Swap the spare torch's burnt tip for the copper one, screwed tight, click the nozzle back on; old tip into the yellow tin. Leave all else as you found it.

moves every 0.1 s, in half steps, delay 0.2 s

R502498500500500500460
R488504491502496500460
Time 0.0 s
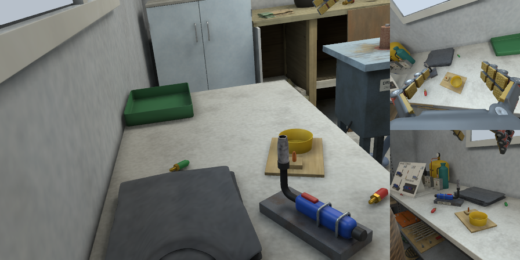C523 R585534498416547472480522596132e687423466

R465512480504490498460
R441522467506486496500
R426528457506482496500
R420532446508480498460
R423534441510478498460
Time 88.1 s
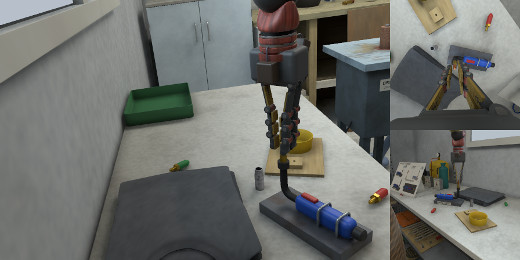C523 R532583407500600500581500441016e612452438

R508496502500384500500
R508496504500382500500
R508498504500382500500
R508498504500384500500
R506496506500384500500
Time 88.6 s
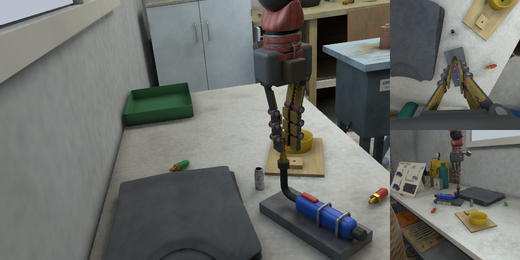C523 R534583407500600500589500545016e613451438

R504494508500386500500
R504496508500404500500
R502496506500430500484
R502496504500462500500
R502496502500486500500
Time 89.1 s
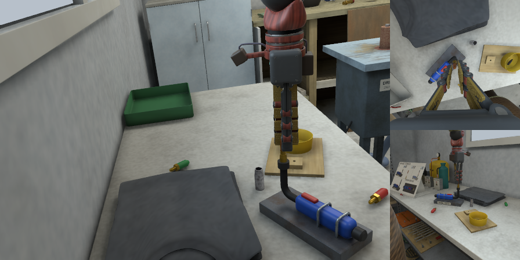C523 R535583408500600500513500599016e614450438

hold
hold
hold
hold
hold
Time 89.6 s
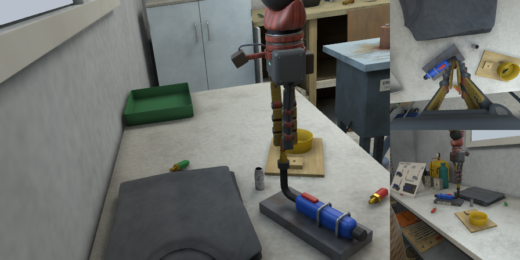C523 R534583408500600500501500600008e614450438

hold
hold
R502498502500504500500
R502498500500522500500
R502498500500546500500
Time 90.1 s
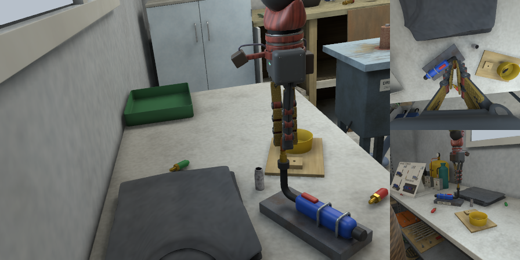C523 R534583408500600500502500600007e614450438

R500498498498578500500
R500498496498602500500
R498498498500614500500
R496498498500618500500
R496498500500618500500
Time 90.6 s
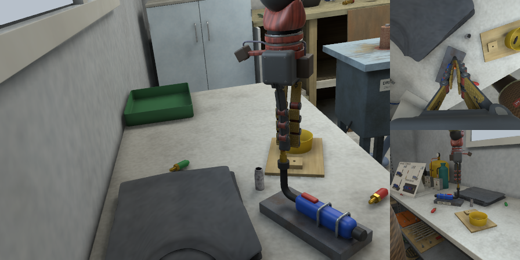C523 R534583407500600500562500579007e613451438

R496498500500616500500
R496498502500616500500
R496498504500618500500
R496498506500618500500
R498498506500616502500
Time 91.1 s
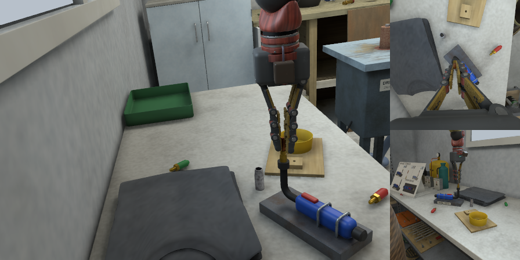C523 R532583407500600500598500481007e612452438

R498498508500616502500
R500498508500618500500
R502498508500618500500
R502498508500616500500
R504498508500616500500
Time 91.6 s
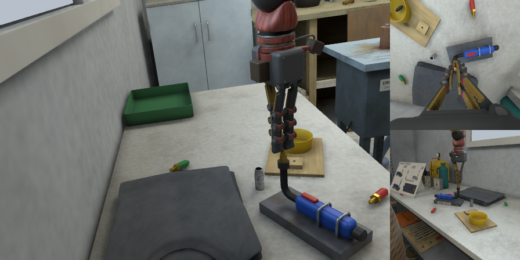C523 R531583408500600500528500404007e612452438

R506498508500618500500
R506498508500618500500
R508498506500616500500
R508498506500616500500
R510498504500618500500
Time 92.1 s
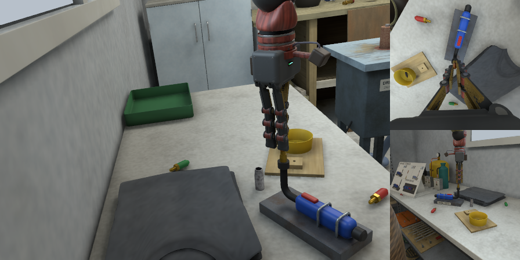C523 R531583410500600500428500430007e612452439

R510498502500618500500
R510498500500614500500
R508498500500594500500
R506498500500570500500
R504498500500540500500
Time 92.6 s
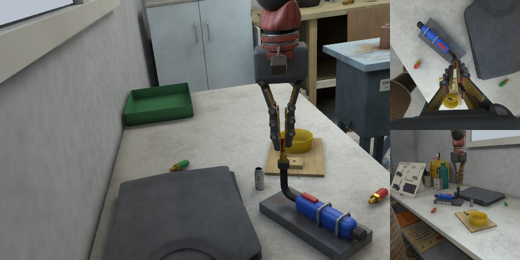C523 R533583410500600500404500529007e613451439

hold
hold
R502498502500500500510
R502498502500500500509
hold
hold
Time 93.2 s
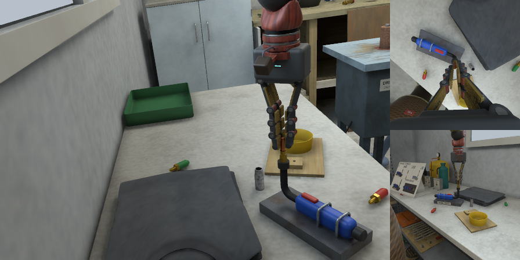C523 R534583410500600500414500552007e613451439

hold
hold
R502496502500496500500
R500496502500478500500
R498496502500456500500
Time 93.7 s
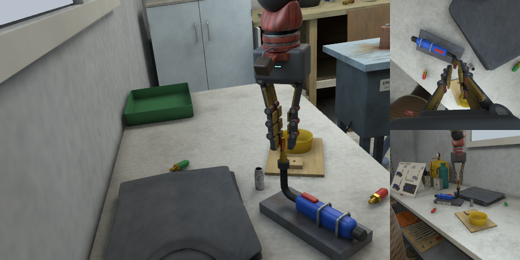C523 R534583410500600500414500551016e613451439

R498496502500426500500
R496496502500402500500
R496496502500390500500
R494496500500388500500
R494496500500388500500
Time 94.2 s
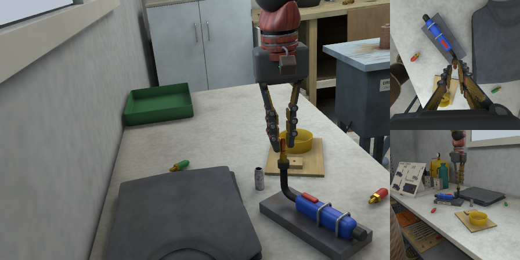C523 R533583410500600500400500492016e613451439

R496496498500388500500
R498496496500388500500
R500496496500388498500
R500496496500388498500
R500496494498388500500
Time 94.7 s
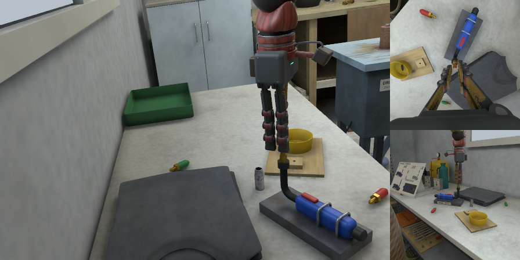C523 R531583409500600500457500409016e612452439

R502496494498388500500
R504496496500388500500
R506498496500388500500
R506498496500388500500
R508496498500386500500
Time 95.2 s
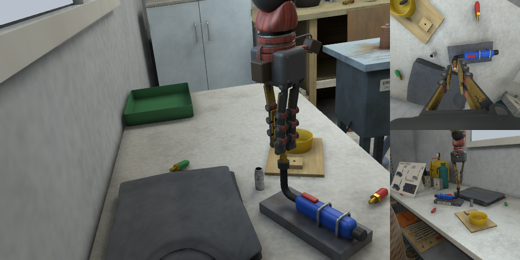C523 R531583408500600500557500418016e612453438

R508496498500386500500
R508496500500388500500
R508496502500392500500
R508496502500410500500
R506498502500432500484
